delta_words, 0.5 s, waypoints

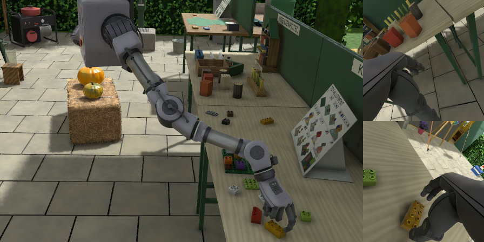R 331 771 1010, 0 100 0, 60 0 -80, 70, tips 15 4 124, 24 89 125, 5 89 125, -11 40 66, -27 38 59. L -128 793 2205, 0 100 0, -95 0 -30, 96, tips 15 12 123, 26 -105 124, 5 -106 125, -16 -106 122, -40 -102 103. Base. Camera 819, 2 40 91, 100 -4 0

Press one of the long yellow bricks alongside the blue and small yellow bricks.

R right 1 down 25 tipaway 0 close 9t500507500i500495500m500495500r500500500l500500500 L right 0 B500500500
